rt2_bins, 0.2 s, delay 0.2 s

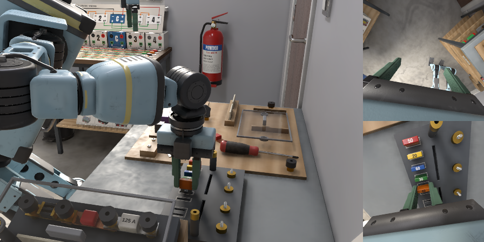R 339 -552 849, 0 0 -100, 85 -52 0, 28. L 418 369 1046, 0 0 -100, 0 -100 0, 110. Base. Camera 128 -1147 1255, 29 87 -39, 95 -32 0

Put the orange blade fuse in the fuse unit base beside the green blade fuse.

0 127 127 122 129 127 130 255 128 128 128 128 128 128 0 128 128 128
